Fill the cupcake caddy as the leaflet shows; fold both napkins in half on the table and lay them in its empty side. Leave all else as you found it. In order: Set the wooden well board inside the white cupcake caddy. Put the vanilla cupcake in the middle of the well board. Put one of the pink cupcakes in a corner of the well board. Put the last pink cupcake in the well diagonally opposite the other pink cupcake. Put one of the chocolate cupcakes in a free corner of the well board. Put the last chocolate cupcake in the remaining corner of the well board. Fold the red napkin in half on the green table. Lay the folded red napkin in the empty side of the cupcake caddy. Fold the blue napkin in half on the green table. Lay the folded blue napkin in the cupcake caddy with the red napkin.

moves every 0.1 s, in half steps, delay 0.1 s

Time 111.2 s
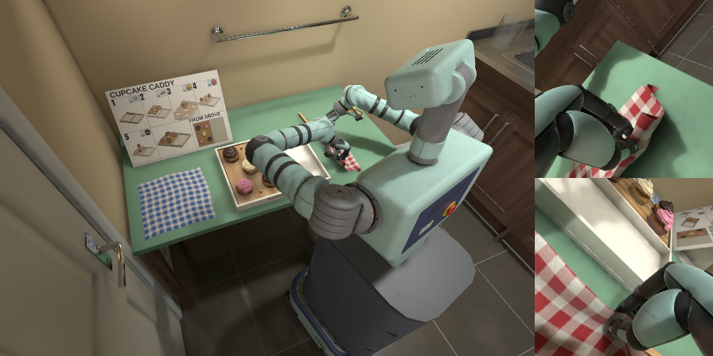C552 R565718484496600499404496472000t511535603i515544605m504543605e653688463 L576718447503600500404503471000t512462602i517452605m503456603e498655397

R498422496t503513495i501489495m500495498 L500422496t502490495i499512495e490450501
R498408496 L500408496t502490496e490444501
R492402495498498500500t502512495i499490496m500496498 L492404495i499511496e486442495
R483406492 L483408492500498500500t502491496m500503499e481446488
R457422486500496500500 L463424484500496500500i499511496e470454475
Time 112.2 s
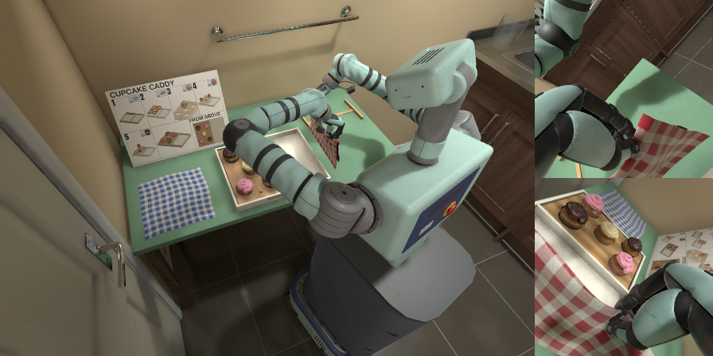C552 R547686478499600499406499466000t512535603i517544605m503543605e634669475 L560686442502600501406502466000t512463602i518453605m503456604e485633386

R456530481 L461530486
R483532490m501495498 L487534493
R498522498 L498522498
hold
R502498498
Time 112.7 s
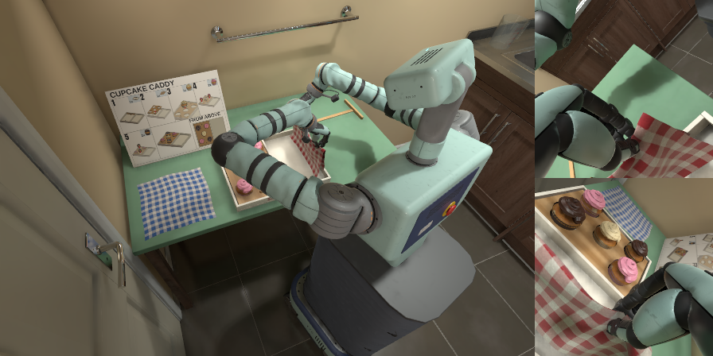C552 R536693475500600500407500464000t512535603i517544605m504543605e625672472 L550693439500600500407500463000t512463602i518453605m503457604e479638380

R500496496500498500500
hold
hold
R502498498
hold
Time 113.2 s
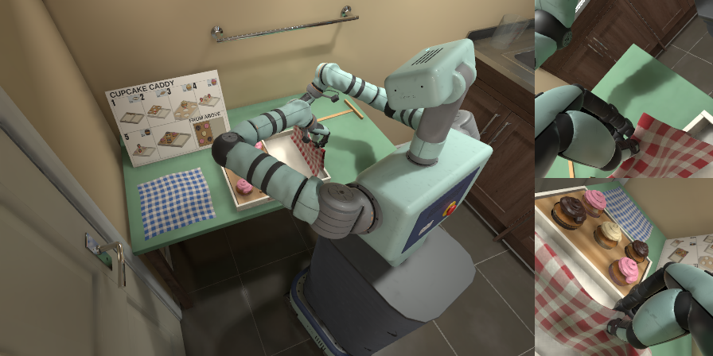C552 R536693474500600500407500463000t512535603i517544605m504543605e625672472 L550693439500600500407500463000t512463602i518453605m503457604e479638380

R504498500 L502498496
L504498496
L502498498
hold
hold
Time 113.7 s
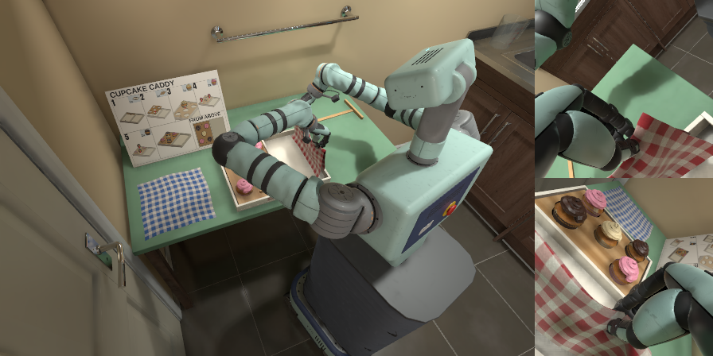C552 R537693475500600500407500463000t512535603i517544605m504543605e625672472 L551693439500600500407500463000t512463602i518453605m503457604e479638380

hold
hold
hold
hold
hold
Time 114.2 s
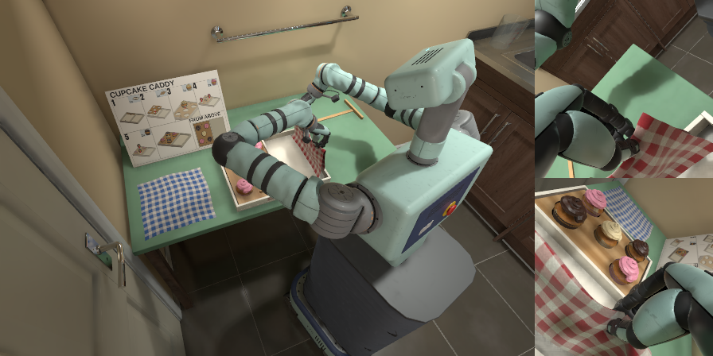C552 R537693475500600500407500463000t512535603i517544605m504543605e625672472 L551693439500600500407500463000t512463602i518453605m503457604e479638380

hold
hold
hold
hold
hold
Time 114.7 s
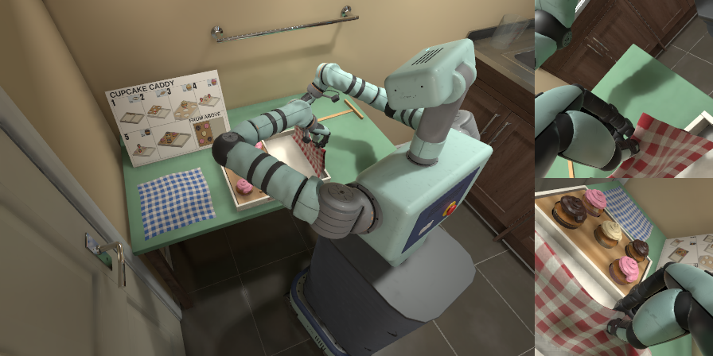C552 R537693475500600500407500463000t512535603i517544605m504543605e625672472 L551693439500600500407500463000t512463602i518453605m503457604e479638380

hold
R496522496e493522489 L496522496
R491546493 L491546493
R477552488 L477552490e491530487
R464546482 L463548484e484526474
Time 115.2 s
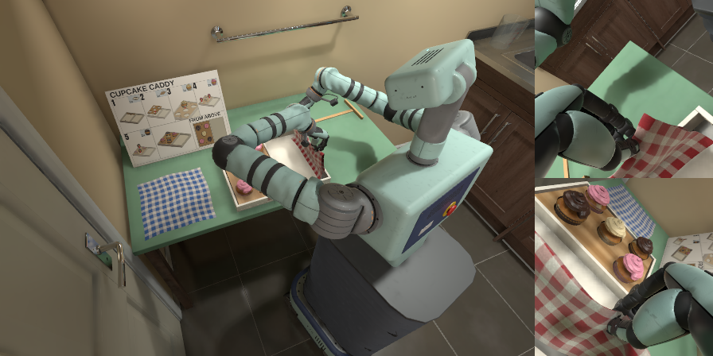C552 R535700474500600499407500463000t512535603i517544605m504543605e623678469 L549700438500600500407500463000t512463602i518453605m503457604e478643378

R454542479 L454542479
R452540477 L452538477
R456538480 L456540480
R460538482 L460540482
R466540482 L463540484
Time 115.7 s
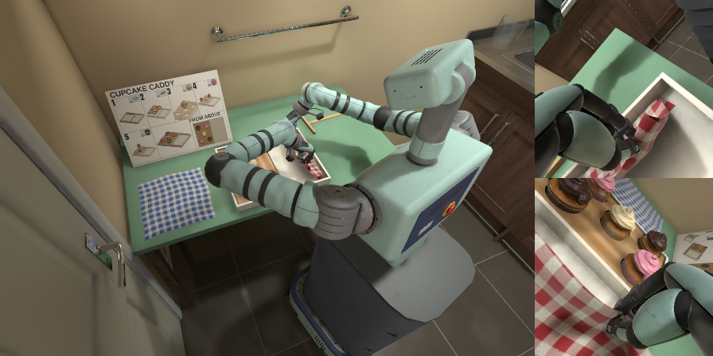C552 R522712469500600499407500463000t512535603i517544605m504543605e612682463 L537712433501600500407501463000t512463602i518453605m503457604e474650369

R469540485 L467540487t502491497i499510496
R473536487t502506498i500495498m500500499 L473536489t501497499i499505498m500498500
R477530490t501494500i501506500m499509500 L479532490t501508501i500496499m500490501
R489516493t501486501i501513500m499513500 L489518493t500516502i500489500m500486501
Rt501484501i501514500m500514500 Lt500517502i500488500m500488501
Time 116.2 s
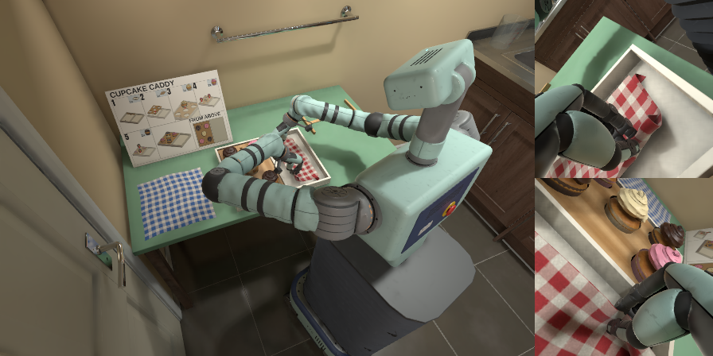C552 R514723466500600499407500463002t512533603i517547605m504548605e605684458 L529723430501600500407501463002t513466603i518452605m503451604e472656364

Rt500489501m500508500 Lt500511501
Rt500496500i500504500 Li500497500
hold
hold
hold
R500496500
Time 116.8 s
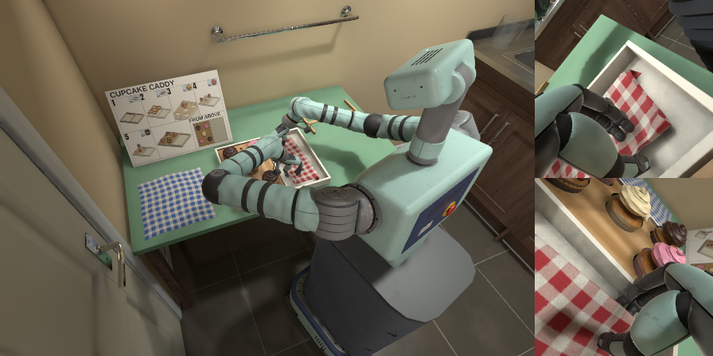C552 R514723466500600500407500463025t513520604i518559605m503558605e605684458 L528723430500600500407500463026t513480604i518441605m503441605e472656364

Rm500501501
hold
Rm500502501
hold
R502480498m500502500 L502480498
R502450498 L502452498
R502422498t500494500i500505500m500506500 L502424498
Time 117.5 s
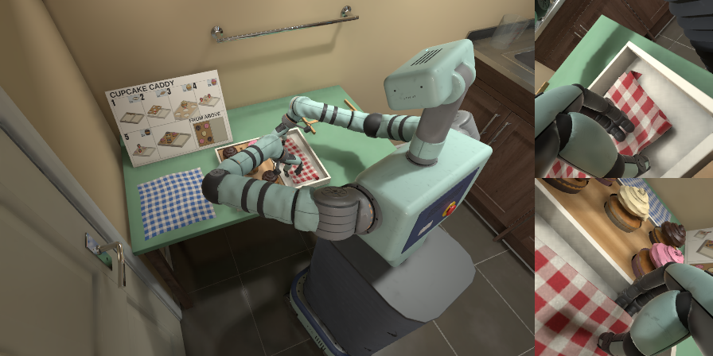C552 R514720466500600500407500463026t513520604i518559605m504559606e605682460 L529720430500600500407500463026t513480604i518441605m503441605e472653363

R502404500500502500500t500489500i500511500m500510500 L502406498
R503406512500510500500t500484500i500515500m500514500 L502408498e494442499
R503428528500522500500t500482500i500517500m500516499 L502428498
R504456541500530500500t500485500i500514500m500514500 L502454498
R505480547500534500500m500509500
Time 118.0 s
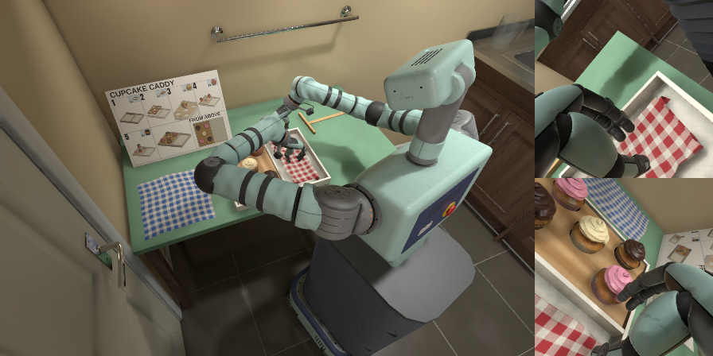C552 R514699470500600500403500474063t513502605i518578606m503577605e606673466 L529699430500600500407500463026t513480604i518441605m503441605e470641362

R505494549500536500500 L502494500
R505496547500536500500
R506496541500532500500
R505498531502524500500
R504498519502516500500
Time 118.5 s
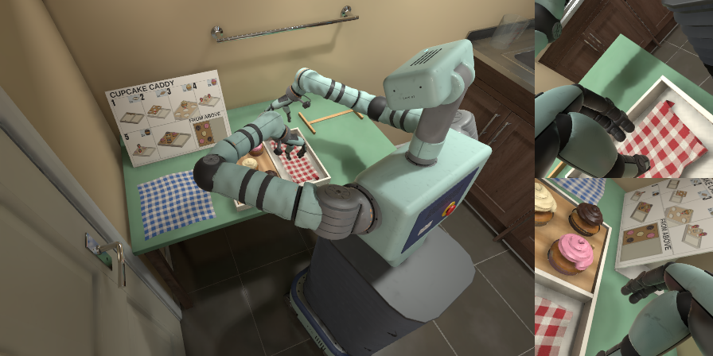C552 R515698483500600499400500506075t513495604i518583606m503583606e608671467 L529698430500600500407500463026t513480604i518441605m503441605e470640362

hold
hold
hold
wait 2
L502496502500502502500
L501492510500506504500e507514515
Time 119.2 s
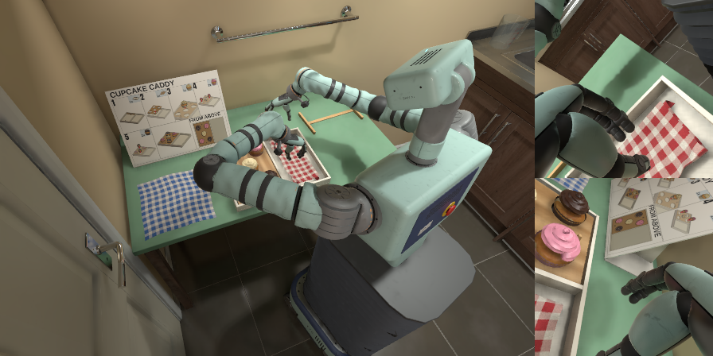C552 R515698485500600500401500511075t513495604i518583606m503583606e608671468 L529698430500600500407500464026t513480604i518441605m503441605e470640363

L498486520499514506500e510530523
L495480528499520508500e517542534
L490476535499522508500e524552541
L484472539499524508500e532560545
L476474536499526506500e538568546
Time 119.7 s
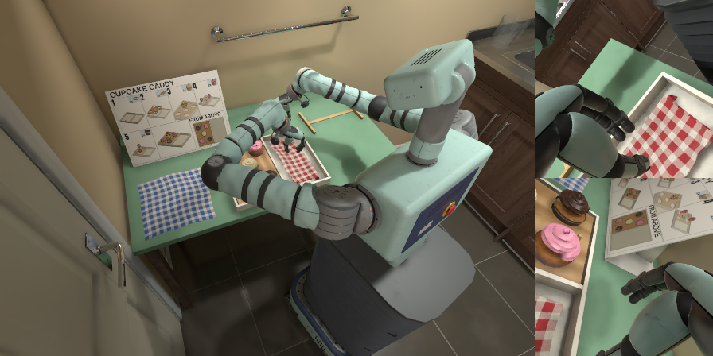C552 R515698485500600500401500511075t513495604i518583606m503583606e608671467 L526694438494600500402494479026t513480604i518441605m503441605e475652372

L467482529498526502500e544572545
L460494522498526498500e548570539
L458508516500522496500e549566531
L459520508500518496500e546558525
L466528503498516496500e540548520
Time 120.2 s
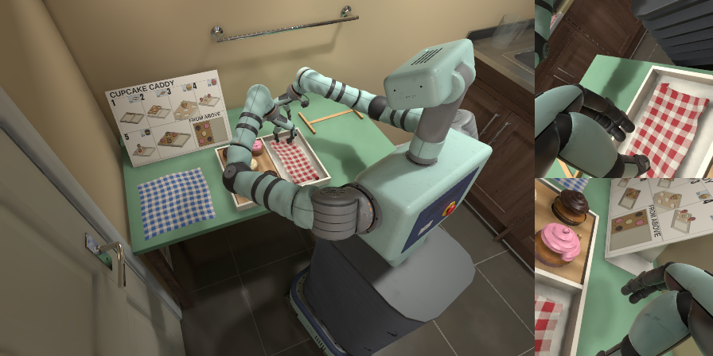C552 R515698485500600500401500511075t513495604i518583606m503583606e608671467 L516693445497600500400497502026t513480604i518441605m503441605e487670380

L476528500500512496500e533534515
L486518499500508498500e523522508
L496506498500504500500
L500500496
hold
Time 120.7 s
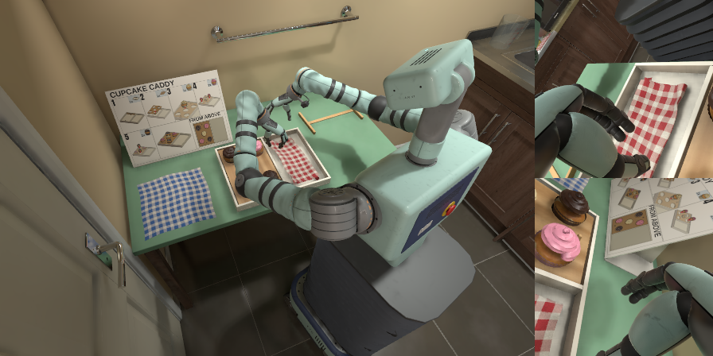C552 R515698485500600500401500511075t513495604i518583606m503583606e608671468 L511698445501600500401501511026t513480604i518441605m503441605e492676382

hold
hold
B503503505
B508511517
R496498498500500500500 B515520532
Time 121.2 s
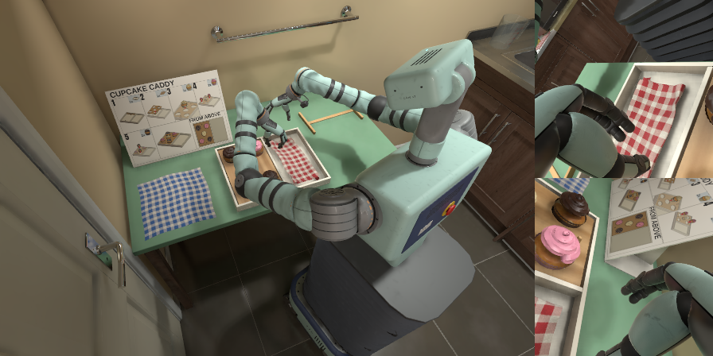C552 R511698483499600500400499508075t513495604i518583606m503583606e603671468 L508698443499600500400499508026t513480604i518441605m503441605e488676379

B522528545
B528535556
B531541565
B533545570
B533545571
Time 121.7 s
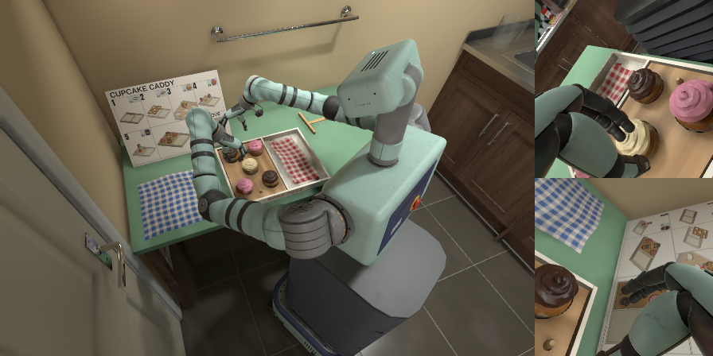C552 R459698460500600500401500486075t513495604i518583606m503583606e553671465 L464698420500600500401500486026t513480604i518441605m503441605e461676354

B532543568
B529539562
B525533553
B520526541
B513517527
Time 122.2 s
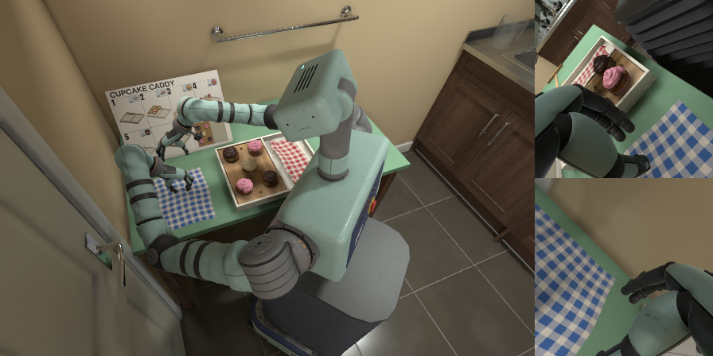C552 R415698425500600500406500465075t513495604i518583606m503583606e506671452 L428698387501600500406501465026t513480604i518441605m503441605e440676323

B506507512
L510494505
hold
hold
hold
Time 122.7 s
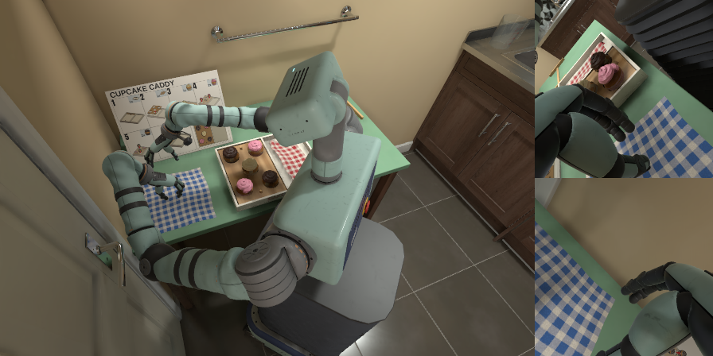C552 R412698423500600500407499463075t513495604i518583606m503583606e502671450 L427698385500600500407500463026t513480604i518441605m503441605e438676320

hold
hold
hold
hold
hold
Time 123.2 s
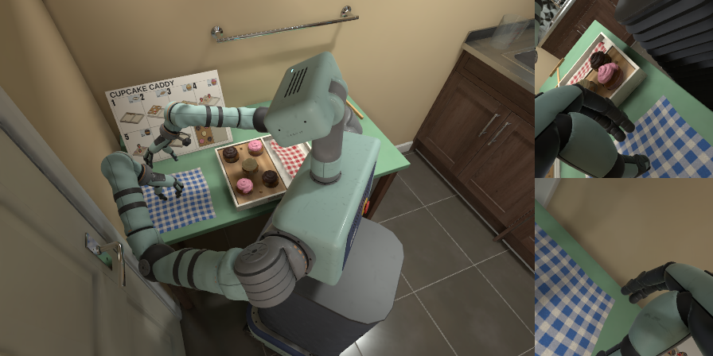C552 R412698422500600500407500463075t513495604i518583606m503583606e502671450 L426698385500600500407500463026t513480604i518441605m503441605e438676320

R500522498500502500500 L504522500500502500500t500502500i500498500m500498500e504506500
R498548496500504500500 L506548501t500508500i500492500m500492500e512518503
R496566496500504502500 L508566501500504500500t500513500i500487500m500487500e521534508
R496574496500504502500 L510574503502506500500t500517500i500484500m500484500
R498562498500504500500 L510562503t500518500i500483500m500483500
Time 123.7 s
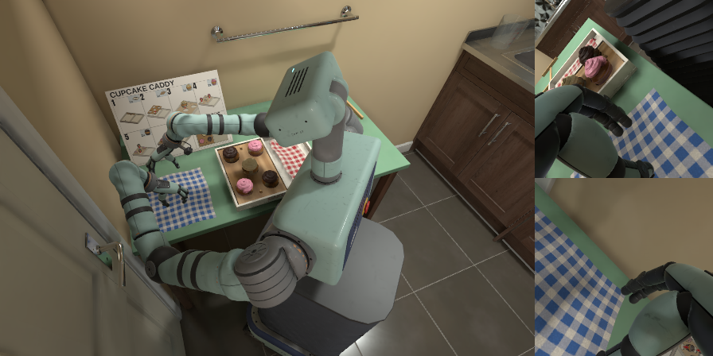C552 R410712422500600499406499466075t513495604i518583606m503583606e503678447 L428712385501600500406501466051t513492605i518428605m503429605e442682321

R500542498 L508540501500502500500i500488500
R502520496 L504518498500502500500
hold
R502496498500502502500
hold
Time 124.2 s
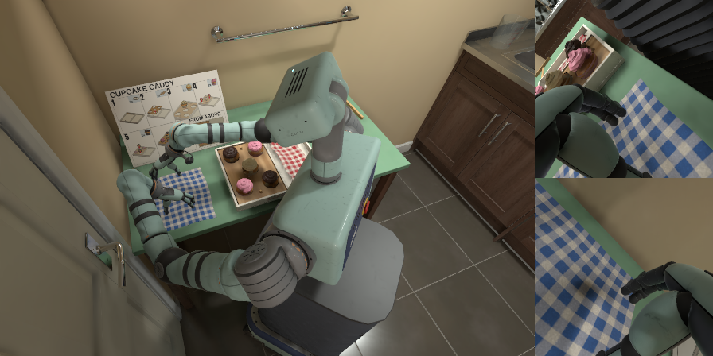C552 R410718421499600500405499467075t513495604i518583606m503583606e504680445 L428718386501600500405501468076t513505605i518416605m503417605e445685322

hold
R502520500 L502522498
R502544498 L502546498
R502542498 L502544498
R502528498t500502500i500498500m500498500 L502526498t500498500i500502500m500502500
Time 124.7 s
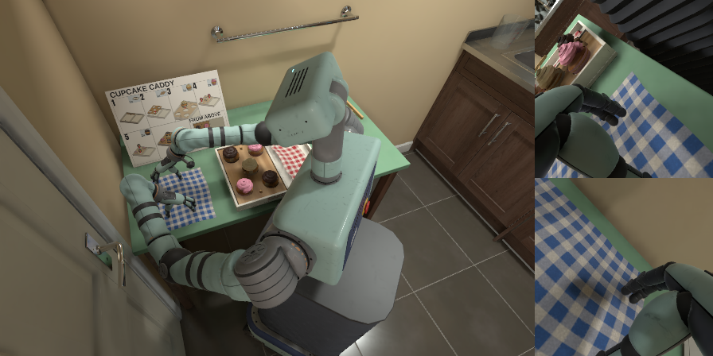C552 R410725421499600499405499468075t513495604i518583606m503583606e504682444 L428725386501600500405501468076t513505605i518416605m503417605e447687323

R504514498t500506501m500499500 L504512498t500495501i500503501
Rt500503500m500498500 Lt500498500i500501500
R502506500500498498500t501504501m500498500 Lt500496501i500501500
Rt501513501i500494501m501494500 L498502500500498500500t501488502i500506501m501504501
Rt501522501i499488501m501491500 Lt501478501i500512501m501507500
